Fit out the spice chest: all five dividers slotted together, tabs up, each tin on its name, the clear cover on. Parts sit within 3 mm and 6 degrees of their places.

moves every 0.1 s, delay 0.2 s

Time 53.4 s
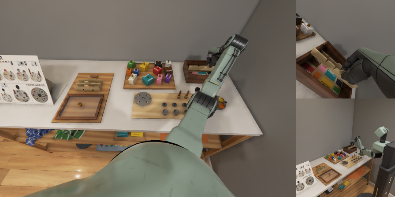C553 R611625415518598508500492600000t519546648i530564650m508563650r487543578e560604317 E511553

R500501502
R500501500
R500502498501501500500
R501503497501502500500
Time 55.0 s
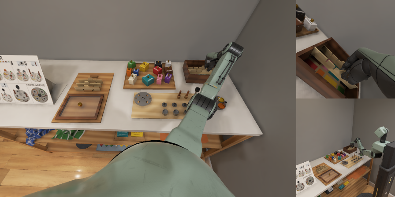C553 R612636416517598508498492600000t519547648i530564650m508563650r487543578e559608315 E511553

R499510500
R500507500
R500504500
hold
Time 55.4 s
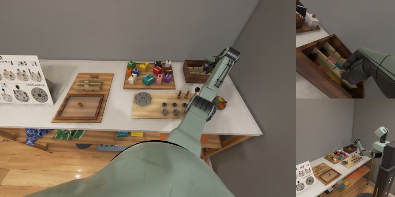C553 R611641416517598509498492600000t519547648i530564650m508563650r487543578e558610314 E511553

R500501499
hold
hold
Rt502520492i498489495m499490495r500498502
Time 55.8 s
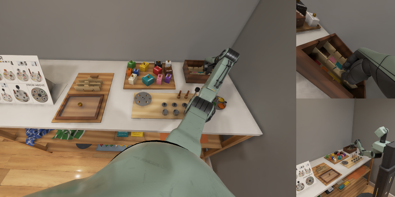C553 R612642416517598509498491600000t519547648i530564650m508563650r487543578e558611314 E511553

R500502500t501507498i499496499m500497499r500499501
R500500500t500499500i500501500m500501500r500500499
R500498500
R500496500t500499500i500501500r500501499
R500491500m500501500
R500478500t500498500i499503500m500503500
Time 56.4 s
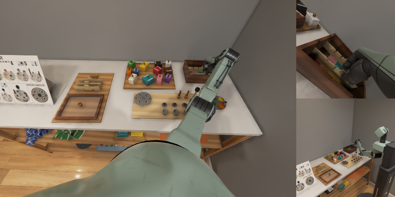C553 R612641416517598508498492600002t519544648i531566651m508565650r487542577e558610314 E511553

R498467501t500493499i499508499m500509499r500502501
R488459502t500493500i500507499r500504502
R476459505500500499500t500496500m500505500r500504502
R459473509500500498500r500503501
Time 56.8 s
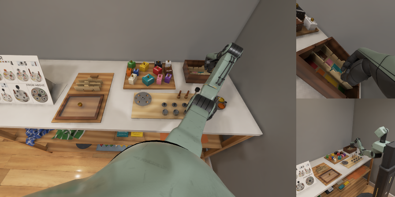C553 R611631416517598509498491600011t519540648i530571650m508571650r487544578e559606316 E511553

R444492512499500498500t500501500r500502501
R438502513499500498500
R438502514499500498500
R439501513499499498500
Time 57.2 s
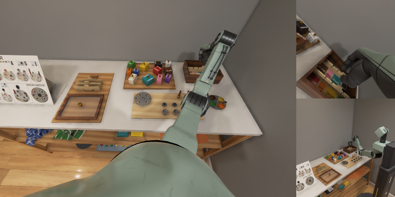C553 R591621420520598509498491600016t519538648i530574650m508573650r487547580e547611321 E511553

R439501513499499498500
R438501513499500498500
R438501512499500497500
R438500511500499497500
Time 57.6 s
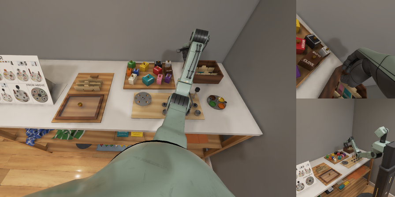C553 R564622426523597508497492600016t519539648i530574650m508573650r487548580e531616325 E511553

R438501509500499497500
R438501506500500497500
R438501504499500497500
R437501502499499497500
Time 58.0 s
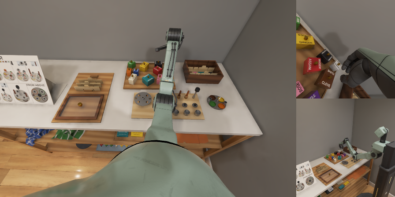C553 R537622430528596508497493600016t519539648i530574650m508573650r487548580e514619327 E511553

R437500500500499497500
R438501498500500497500
R438501496500500497500
R438501493499499496500
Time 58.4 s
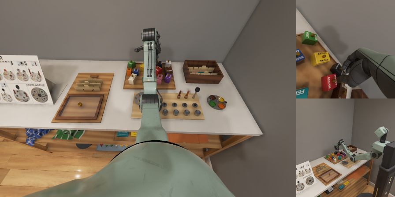C553 R506623431533594507496494600016t519539648i530574650m508573650r487548580e498619327 E511553

R438501490499499496500
R439500488500500497500
R439500486500500497500
R440501484499499497500
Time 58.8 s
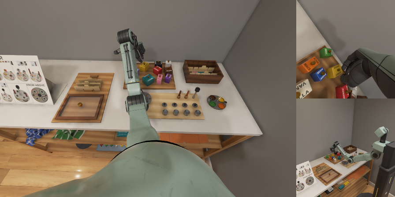C553 R482623427538592507495495600016t519539648i530574650m508573650r487548580e481619324 E511553

R440501482499499497500
R441501481500500497500
R441501479500500497500
R441501478499499498500
